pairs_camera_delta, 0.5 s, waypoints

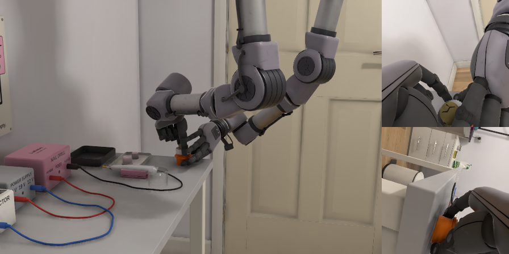R -26 87 1528, -90 43 -6, 15 19 -97, 68, tips 20 36 125, 24 86 126, 5 153 102, -20 145 97, -43 118 91. L -28 61 1506, 19 94 29, 35 21 -91, 26, tips 13 -18 124, 23 -73 125, 5 -45 62, -12 -43 55, -28 -40 51. Base. Camera 455, 0 -97 -23

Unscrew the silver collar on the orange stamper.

R: position x=-2 y=+0 z=+0 rotation rx=+0.0 ry=+0.5 rz=-0.2 grip=-15 thumb thumb_x=+2 thumb_y=+19 thumb_z=-6 index index_x=-2 index_y=-20 index_z=-2 middle middle_x=+0 middle_y=-1 middle_z=+1 ring ring_x=+0 ring_y=+0 ring_z=+0 little little_x=+0 little_y=-1 little_z=+1 | L: position x=+3 y=+0 z=+4 rotation rx=-0.1 ry=+42.5 rz=+10.2 grip=+7 thumb thumb_x=+2 thumb_y=+5 thumb_z=+0 index index_x=+1 index_y=-5 index_z=+0 middle middle_x=+0 middle_y=+1 middle_z=+4 ring ring_x=+0 ring_y=+1 ring_z=+4 little little_x=+0 little_y=+1 little_z=+3
